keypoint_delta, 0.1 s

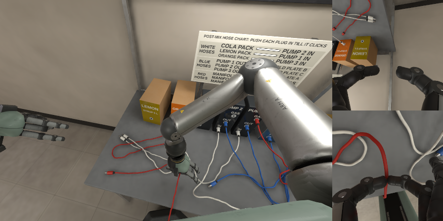R 68 662 204, 15 98 -10, 96 -17 -23, 0, tips 0 -10 130, 23 77 145, 0 6 133, -23 78 145. L -438 407 307, 32 74 59, -88 1 47, 26, tips 0 23 129, 23 -102 129, 0 -21 130, -23 -103 129. Base. Camera 738, 0 74 67, 100 0 0

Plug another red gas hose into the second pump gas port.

R489472492491500506491502506t500511493i500499500m500481486r500500500 L500500500497500503505500499t500500500i500500500m500500500r500501500 B500500500
